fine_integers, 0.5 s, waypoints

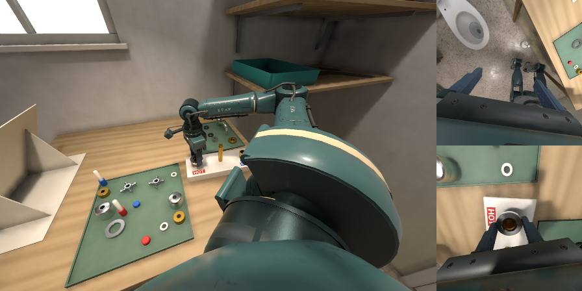R 367 -415 897, 0 0 -100, 86 -50 0, 53. L 307 281 1163, 0 0 -100, 0 -100 0, 110. Base. Head -61 38. Camera 72 -75 1303, 39 -69 -61, -87 -49 0
36727,-41497,89652,27238,15639,-8,5266,30697,28098,116256,31413,-6,-2,11000,0,0,0,-10560,6607

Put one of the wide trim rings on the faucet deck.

36760,-41497,87946,27244,15634,-4,4268,30695,28097,116256,31413,-5,-1,11000,3,8,3,-10554,6606
